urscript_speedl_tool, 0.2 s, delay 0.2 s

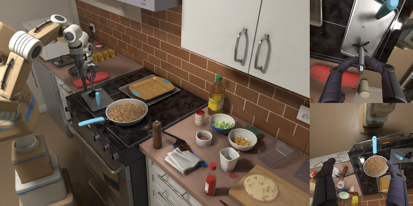R -370 622 1137, 0 100 0, -41 0 91, 126, tips 0 -74 146, 0 74 147. L -469 886 1639, 0 100 0, -55 0 -83, 10, tips 0 13 145, 0 -13 146. Base. Camera 1946, -2 56 83, 100 3 0

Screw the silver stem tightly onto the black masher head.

speedl(in_tool([0.000, 0.000, 0.000, 0.00, 0.00, 0.00]), a=5) # right
rq_move(0) # right
set_thumb([0.000, 0.000, 0.000]) # right
set_index([0.000, 0.000, 0.000]) # right
speedl(in_tool([0.001, -0.001, 0.001, 0.01, 0.00, 1.75]), a=5) # left
rq_move(255) # left
set_thumb([0.000, 0.000, 0.000]) # left
set_index([0.000, 0.004, -0.007]) # left
set_base([0.000, 0.000, 0.00])
